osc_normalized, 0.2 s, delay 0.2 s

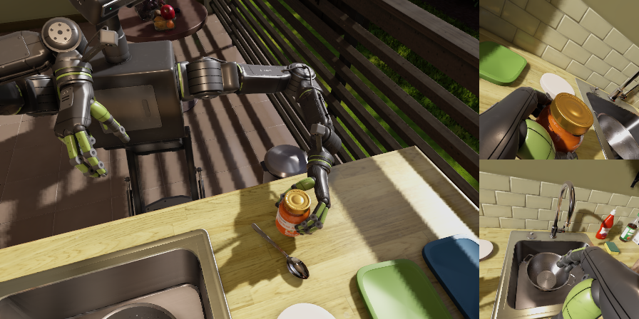R 363 14 275, 24 38 -90, 93 -36 9, 86, tips 15 -4 124, 24 97 126, 6 97 125, -10 40 66, -22 39 60. L 438 369 79, 34 -87 -37, -93 -37 1, 59, tips 16 -10 124, 20 -82 125, 4 -84 125, -13 -86 122, -28 -82 109. Camera 828 183 706, -68 12 -73, 18 98 -1

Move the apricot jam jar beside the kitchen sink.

[0.004, 0.055, -0.089, -0.079, 0.092, -0.207, -0.78, 0.000, 0.000, 0.000, 0.000, 0.000, 0.000, 0.000, 0.000, 0.000, 0.000, 0.000, 0.000, 0.000, 0.000, 0.000, -0.069, -0.275, 0.002, -0.003, -0.002, -0.192, 0.09, 0.000, 0.000, 0.000, 0.000, 0.000, 0.000, 0.000, 0.000, 0.000, 0.000, 0.000, 0.000, 0.000, 0.000, 0.000]
